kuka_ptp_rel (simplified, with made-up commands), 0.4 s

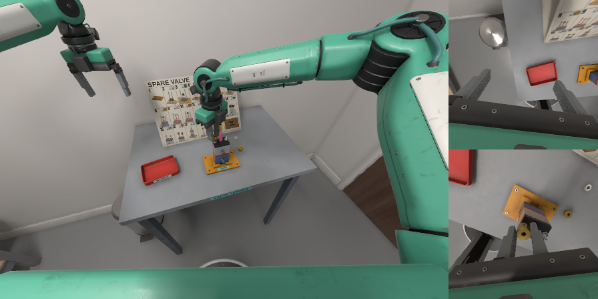R joints 114 11 -109 92 -66 76 21, 560 34 166, 0 0 -100, 79 -61 0, 24. L joints 124 50 -109 83 110 -100 31, 625 378 302, 0 0 -100, 0 -100 0, 110. Torso joints 587. Camera 136 1 529, 69 -1 -72, -1 -100 0

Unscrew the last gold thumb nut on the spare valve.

R: PTP_REL {A1 -3.06, A2 0.71, A3 4.00, A4 0.31, A5 -3.34, A6 3.13, A7 -35.29}
R: GRIP(16.4)
L: PTP_REL {A1 -0.05, A2 0.04, A3 -0.02, A4 0.06, A5 -0.03, A6 0.07, A7 0.01}
